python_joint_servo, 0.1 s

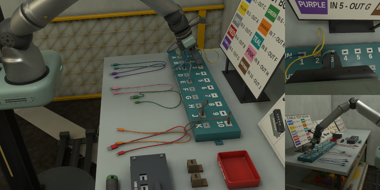R joints 12 53 33 89 -72 36 59, 716 72 64, 45 -12 -88, 1 -99 14, 10. Torso joints 565. Camera 432 -1041 656, 3 83 -55, 100 -7 -5
arm.servo_j([0.216, 0.919, 0.584, 1.545, -1.251, 0.630, 1.028])
arm.gripper.move(0.010)
torso.move(0.565)

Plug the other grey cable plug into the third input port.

arm.servo_j([0.211, 0.923, 0.579, 1.546, -1.256, 0.626, 1.036])
arm.gripper.move(0.000)
